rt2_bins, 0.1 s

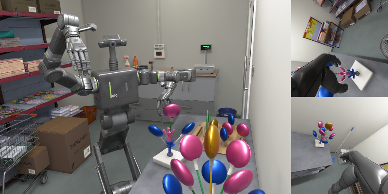R 518 -321 1409, -1 0 -100, 100 0 -1, 96, tips 15 -12 123, 21 106 124, 4 106 125, -13 107 122, -28 104 102. L 386 161 1077, 33 5 -94, -7 100 3, 66, tips 15 -6 124, 23 -87 125, 6 -88 125, -10 -40 66, -22 -39 60. Base. Camera 1467 -534 1547, -85 44 -28, 47 88 -6

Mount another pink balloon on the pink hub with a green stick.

0 128 128 128 128 128 128 0 128 128 128 128 128 128 128 128 128 128 128 128 128 128 128 131 146 124 124 126 126 79 128 128 128 128 128 128 128 128 128 128 128 128 128 128 128 128 128 128
